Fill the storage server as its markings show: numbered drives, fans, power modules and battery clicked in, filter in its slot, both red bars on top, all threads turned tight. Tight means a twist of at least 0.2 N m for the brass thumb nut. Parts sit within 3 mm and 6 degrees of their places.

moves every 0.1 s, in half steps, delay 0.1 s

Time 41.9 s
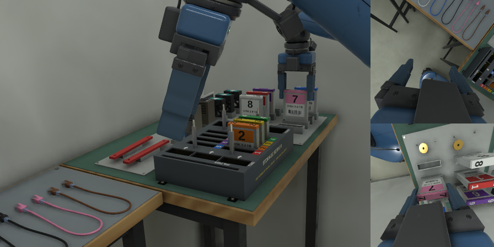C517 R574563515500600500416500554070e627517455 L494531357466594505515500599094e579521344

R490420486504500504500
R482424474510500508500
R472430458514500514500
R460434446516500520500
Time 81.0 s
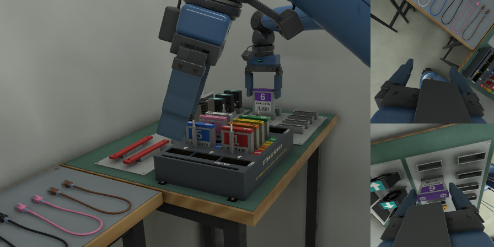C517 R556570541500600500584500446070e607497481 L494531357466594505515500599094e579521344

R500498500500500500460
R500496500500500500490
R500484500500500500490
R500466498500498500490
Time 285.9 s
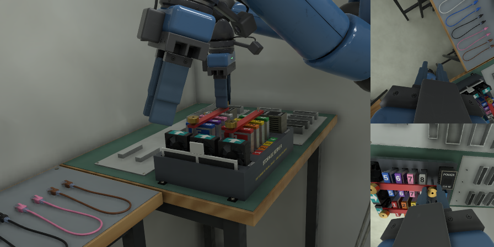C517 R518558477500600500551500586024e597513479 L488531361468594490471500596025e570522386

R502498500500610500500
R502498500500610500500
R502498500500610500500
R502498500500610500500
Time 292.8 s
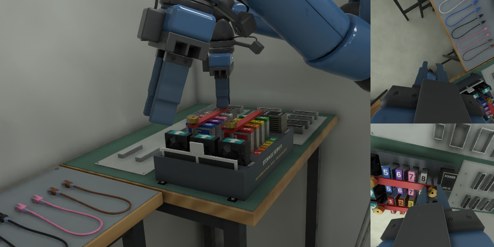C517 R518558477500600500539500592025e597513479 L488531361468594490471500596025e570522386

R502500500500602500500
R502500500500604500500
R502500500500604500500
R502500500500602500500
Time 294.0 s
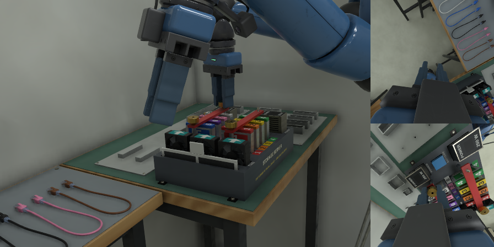C517 R519558477500600500545500411034e598513479 L488531361468594490471500596025e570522386

R500498500500452500500
R500498500500416500500
R500500500500402500500
R500500500500398500500
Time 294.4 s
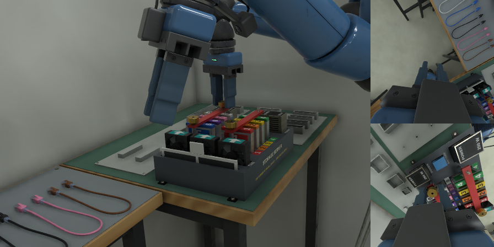C517 R519558477500600500575500434034e597513479 L488531361468594490471500596025e570522386

R500500500500398500500
R500498500500398500500
R500498500500398500500
R500500500500398500500
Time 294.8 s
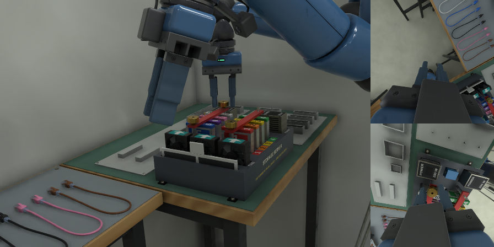C517 R519558477500600500600500505034e597513479 L488531361468594490471500596025e570522386

R500500500500398500500
R500500500500398500500
R500500500500398500500
R502500500500398500500
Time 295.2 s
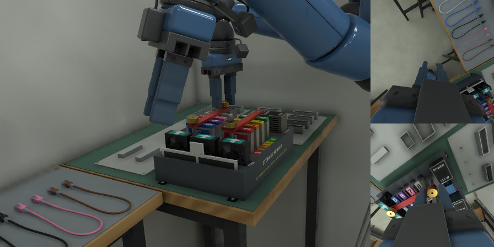C517 R518558477500600500567500574034e597513479 L488531361468594490471500596025e570522386

R502500500500398500500
R500498500500398500500
R500498500500398500500
R500500500500398500500
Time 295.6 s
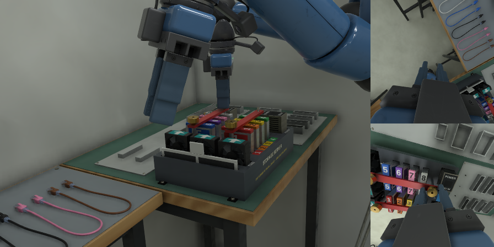C517 R519558477500600500496500600034e597513479 L488531361468594490471500596025e570522386

R500500500500398500500
R500500500500398500500
R500500500500398500500
R500500500500398500500
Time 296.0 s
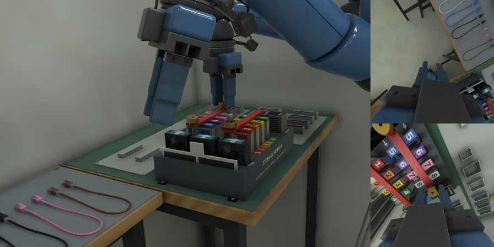C517 R519558477500600499427500568034e597513479 L488531361468594490471500596025e570522386

R500498500500398500500
R500498500500398500500
R500500500500396500500
R502500500500398500500
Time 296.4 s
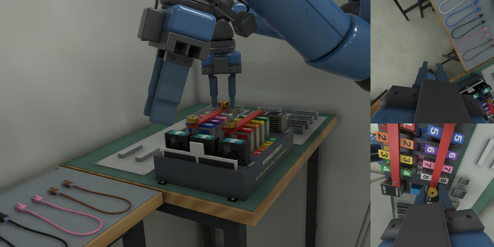C517 R518558477500600500400500497034e597513479 L488531361468594490471500596025e570522386

R502500500500398502500
R500500500500398502500
R500498500500400500486
R500498500500408500500
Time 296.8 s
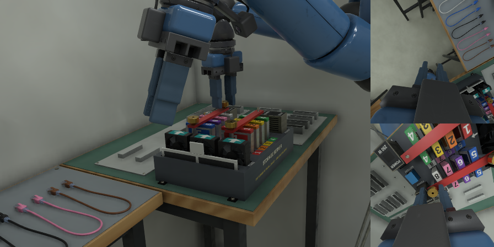C517 R519558477500600500431500428034e597513479 L488531361468594490471500596025e570522386

R500500500500424500500
R500500500500454500500
hold
hold
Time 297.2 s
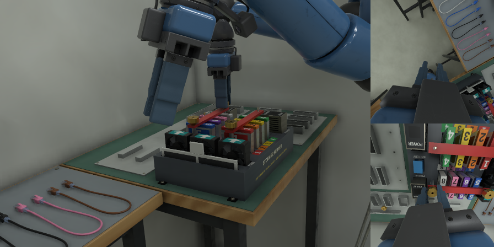C517 R518558477500600500471500404025e597513479 L488531361468594490471500596025e570522386

hold
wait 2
R502500500500536500500
R502500500500572500500
R502500500500592500500
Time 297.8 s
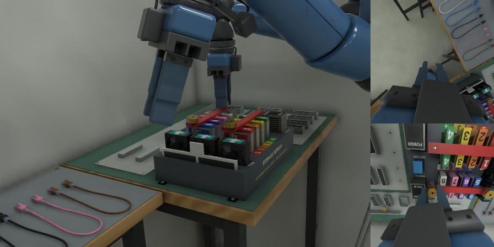C517 R518558477500600500453500412025e597513479 L488531361468594490471500596025e570522386

R502500500500604500500
R502500500500610500500
R502500500500610500500
R502500500500610500500
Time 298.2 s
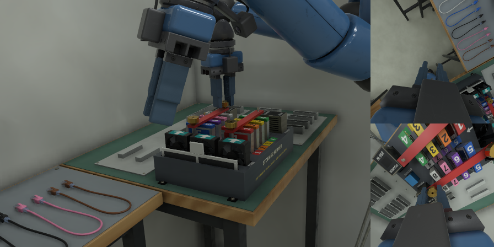C517 R518558477500600500404500471025e597513479 L488531361468594490471500596025e570522386

R502500500500610500500
R502500500500610500500
R502500500500610500500
R502500500500610500500
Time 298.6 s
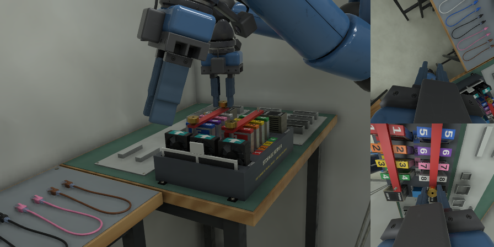C517 R518558477500600500414500551025e598513479 L488531361468594490471500596025e570522386

R502500500500610498500
R502500500500610498500
R502500500500610500500
R502500500500610500500
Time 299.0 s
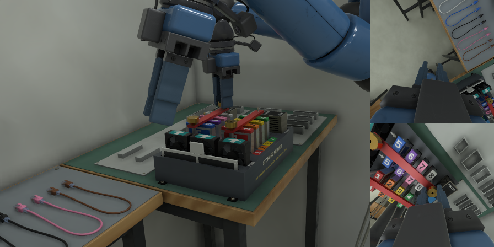C517 R518558477500600500481500598025e597513479 L488531361468594490471500596025e570522386

R502500500500610500500
R502500500500610500500
R502500500500610500500
R502500500500610500500
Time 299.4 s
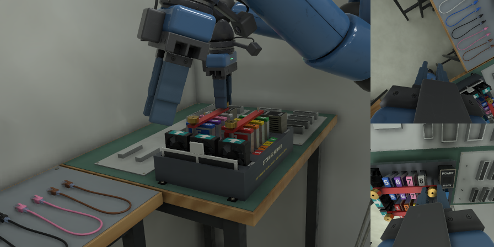C517 R518558477500600500560500580025e597513479 L488531361468594490471500596025e570522386

R502500500500610500500
R502500500500610500500
R502500500500610500500
R502500500500610500500
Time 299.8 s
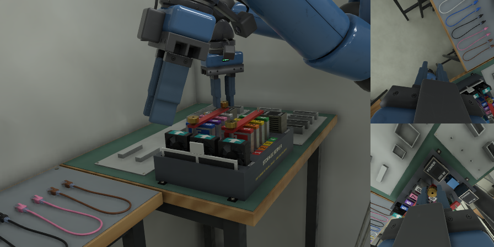C517 R518558477500600500600500509025e597513479 L488531361468594490471500596025e570522386

R502500500500610500500
R502500500500610500500
R502500500500608500510
R502500500500598500508
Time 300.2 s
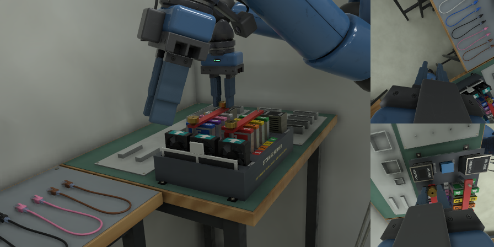C517 R518559477500600500573500432025e597513479 L488531361468594490471500596025e570522386

R502500500500578500500
R502500500500516500500
R500500500500454500500
R498500500500418500500
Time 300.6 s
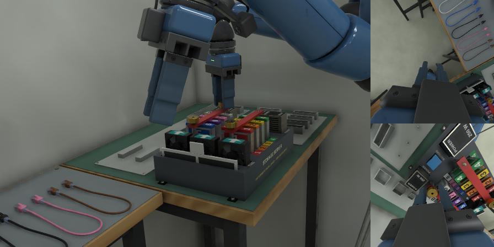C517 R519559477500600500548500412033e597513479 L488531361468594490471500596025e570522386

R498498500500402500500
R500498500500398500500
R500500500500398500500
R502500500500398500500
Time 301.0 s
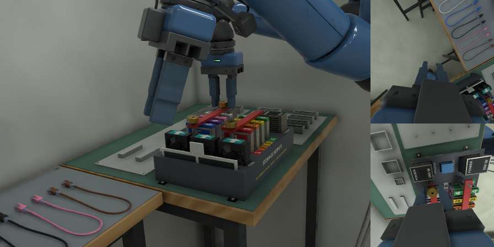C517 R519559477500600500594500467033e597513479 L488531361468594490471500596025e570522386

R502498500498398500500
R500500500498398500500
R498500500500396500500
R500500500500398500500
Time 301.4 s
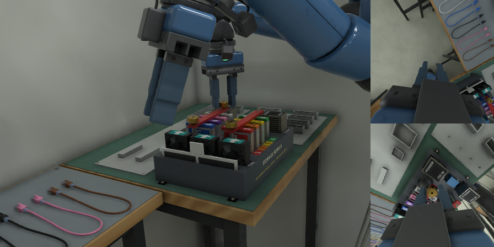C517 R519559477500600499590500543033e597513479 L488531361467594490471500596025e570522386

R500500500500398500500
R500500500500398500500
R502498500500398500500
R502498500500398500500
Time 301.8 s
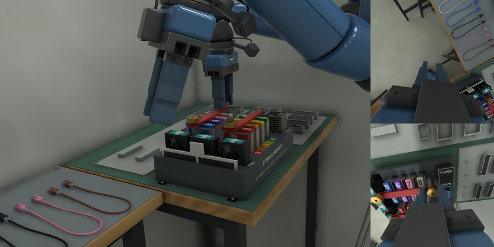C517 R518559477500600500534500594033e597513479 L488531361468594490471500596025e570522386

R500500500500398500500
R500500500500398500500
R500500500500398500500
R500500500500398500500
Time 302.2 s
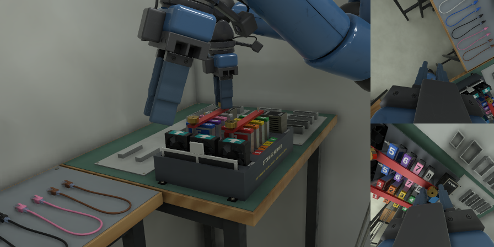C517 R519559477500600500458500591033e597513479 L488531361468594490471500596025e570522386

R500498500500396500500
R500498500500396500500
R500500500500398500500
R500500500500398500500
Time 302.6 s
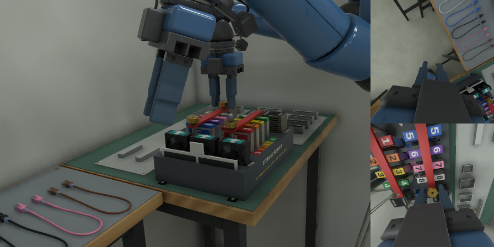C517 R519559477500600500406500535033e597513479 L488531361468594490471500596025e570522386

R500500500498398500500
R500500500498398500500
R502500500500398502500
R502498500500398502500
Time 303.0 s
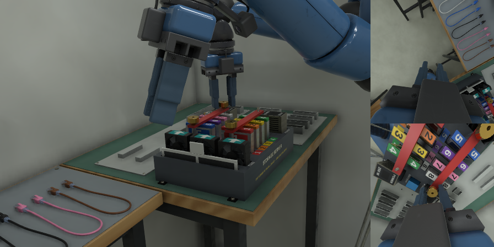C517 R518559477500600499409500459033e597513479 L488531361468594490471500596025e570522386

R500498500500400500484
R500500500500410500500
R500500500500424500500
R502500500500454500500
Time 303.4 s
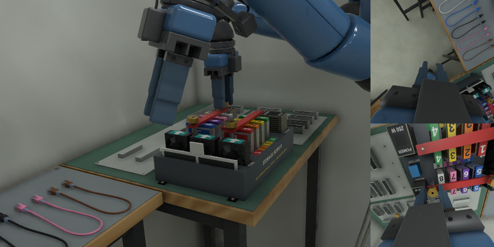C517 R518559477500600500458500409025e597513479 L488531361468594490471500596025e570522386

R502500500500484500500
R502500500500498500491
hold
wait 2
R500500500500534500500
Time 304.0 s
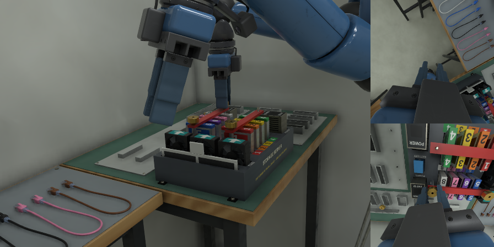C517 R518559477500600500471500404025e597513479 L488531361468594490471500596025e570522386

R500500500500568500500
R502500500500588500500
R502500500500598500500
R502500500500602500500
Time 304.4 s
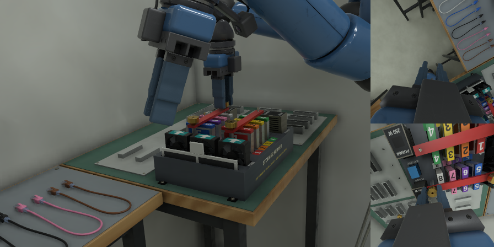C517 R518559477500600500427500432025e597513479 L488531361468594490471500596025e570522386

R502500500500604500500
R502500500500604500500
R502500500500604500500
R502500500500604500500
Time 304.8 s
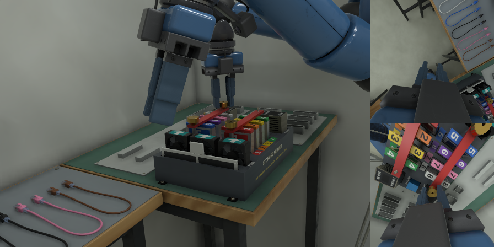C517 R518559477500600500400500504025e598513479 L488531361468594490471500596025e570522386

R502500500500604500500
R502500500500604500500
R502500500500604500500
R502500500500604500500
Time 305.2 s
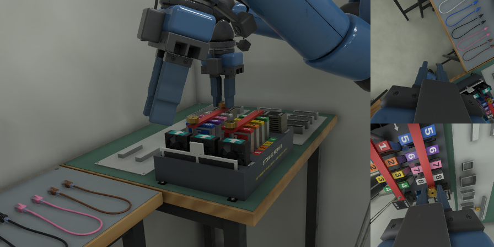C517 R518559477500600500433500574025e598513479 L488531361468594490471500596025e570522386

R502500500500604500500
R502500500500604500500
R502500500500604500500
R502500500500604500500
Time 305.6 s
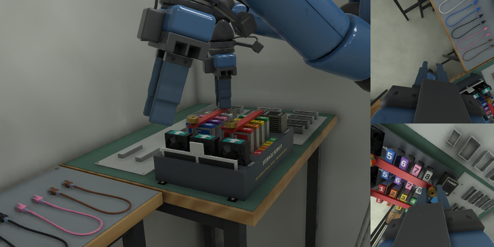C517 R518559477500600500505500600025e597513479 L488531361468594490471500596025e570522386

R502500500500604500500
R502500500500604500500
R502500500498602500500
R502500500500594500500
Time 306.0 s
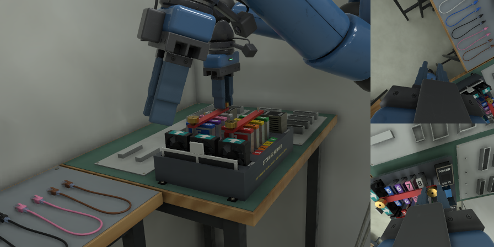C517 R518559477500600500575500567025e597513479 L488531361468594490471500596025e570522386

R500498502500580500500
R500498502500546500500
R500498502500516500500
hold
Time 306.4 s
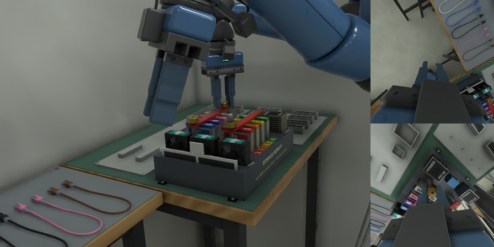C517 R519559477500600500597500526023e597513479 L488531360468594490471500596025e570522386

R500498502500502500504
R500498502500506500500
R500498502500530500500
R500498502500558500500
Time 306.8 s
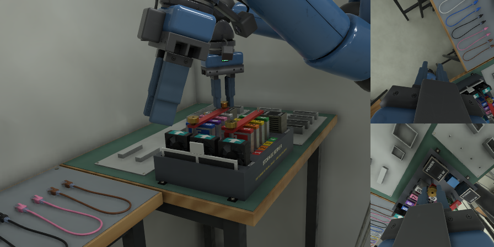C517 R518559477500600499598500522023e597513479 L488531361468594490471500596025e570522386

R502498502500578500500
R502498502500588500500
R502498500500584500500
R502500500500570500490
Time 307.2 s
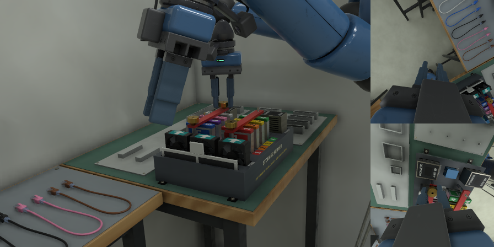C517 R518559477500600499594500465026e598513479 L488531361468594490471501596025e570522386

R500500500500542500500
hold
hold
R500500500500500500500
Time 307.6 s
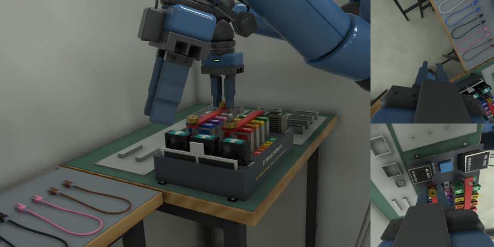C517 R519559477500600500582500442024e598513479 L488531361467594490471500596025e570522386

hold
hold
R500500500500530500500
R500500500500558500500
R500500500500568500500
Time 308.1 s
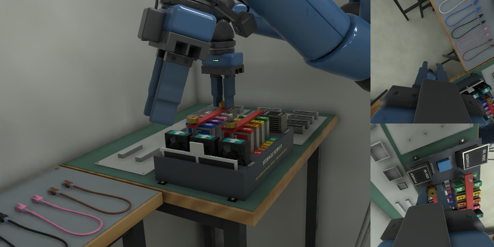C517 R519559477500600499568500427024e598513479 L488531361468594490471500596025e570522386

R500500500500566498500
R500500500500544498500
hold
hold
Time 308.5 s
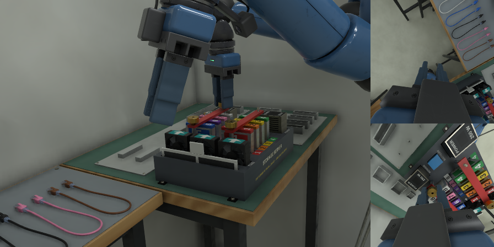C517 R518559477500600500543499410025e597513479 L488531361468594490471500596025e570522386

hold
R500500500500502500510
R500500500500502500508
hold
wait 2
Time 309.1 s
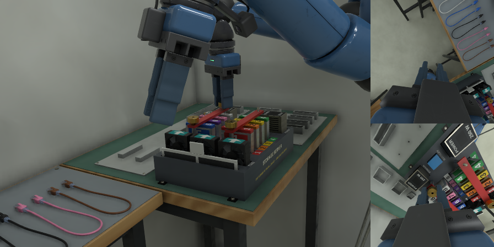C517 R518559477500600500542499409033e597513479 L488531361468594490471500596025e570522386

hold
R502498500500482500500
R502498500500450500500
R500500500500420502500
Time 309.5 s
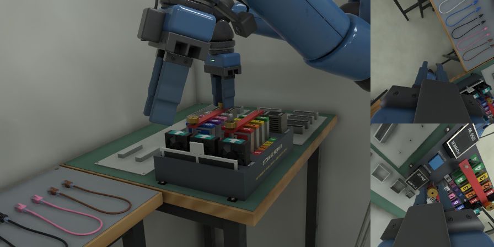C517 R519559477501600500557499418033e597513479 L488531361468594490471500596025e570522386

R500500500500402502500
R500500500500396500500
R500500500500394500500
R500498500500392500500
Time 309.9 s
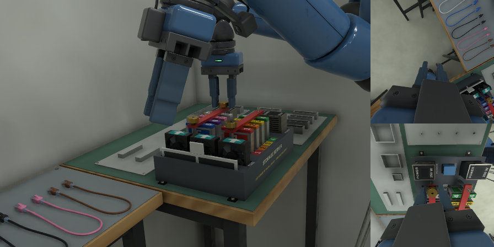C517 R518559477500600500598500481033e597513479 L488531361468594490471500596025e570522386

R502498500500392500500
R500500500500392500500
R500500500500392500500
R500498500500392500500
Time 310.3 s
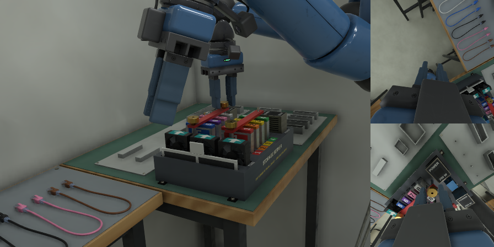C517 R519559477500600500581500559033e597513479 L488531361468594490471500596025e570522386

R500500500500392500500
R500500500500392500500
R500500500500392500500
R500498500500392500500
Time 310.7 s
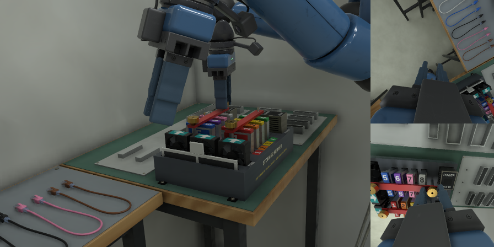C517 R518559477500600500511500599033e597513479 L488531361468594490471500596025e570522386

R502500500500392500500
R502500500500400500484
R500500500500410500500
R500498500500434500500
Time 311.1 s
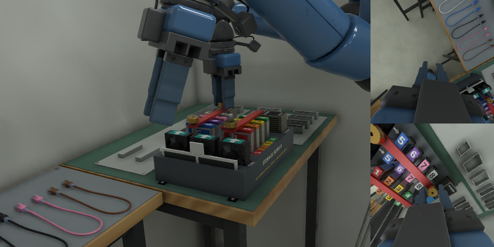C517 R519559477500600500440500580027e597513479 L488531361468594490471500596025e570522386

R500500500500470500500
hold
hold
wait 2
R500500500500532500500
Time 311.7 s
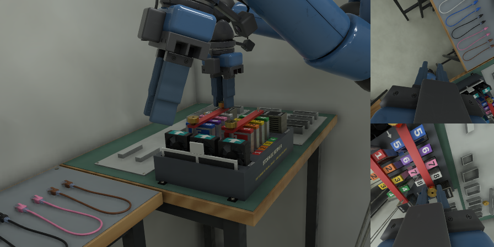C517 R519559477500600500430500572024e597513479 L488531361467594490471500596025e570522386

R500500500500566500500
R500500500500586500500
R500500500500600500500
R500500500500604500500
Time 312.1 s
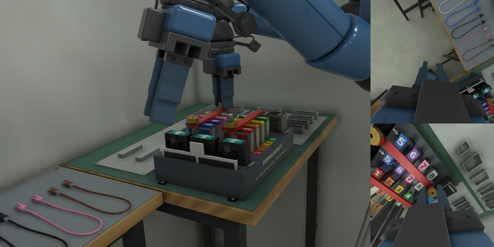C517 R518559477500600500473500596026e597513479 L488531361468594490471500596025e570522386

R502498500500604500500
R502498500500604500500
R500500500500602500500
R500500502500594500500
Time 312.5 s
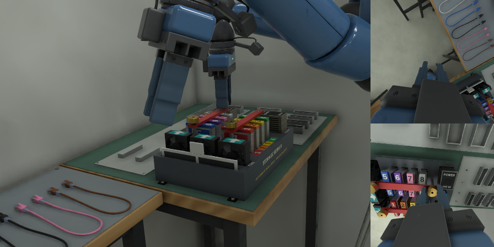C517 R519559477500600500548500588026e597513479 L488531361468594490471500596025e570522386

R500500502500578500500
R500500502500546500500
hold
hold
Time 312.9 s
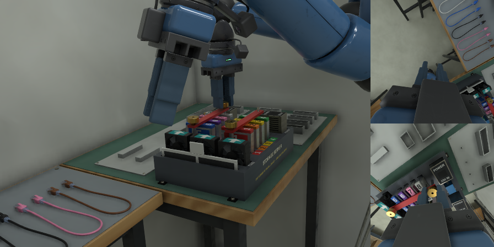C517 R518559477500600500581500558024e597513479 L488531361468594490471500596025e570522386

R502500500500532500504
R502500500500564500500
R502500500500580500500
R500498502500588500490
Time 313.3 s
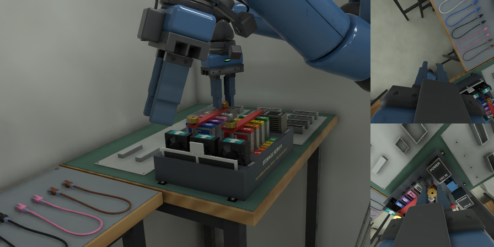C517 R518559477500600500595500531026e597513479 L488531361468594490471500596025e570522386

R502498502500584500500
R502500500500570500500
R502500500500540500500
hold
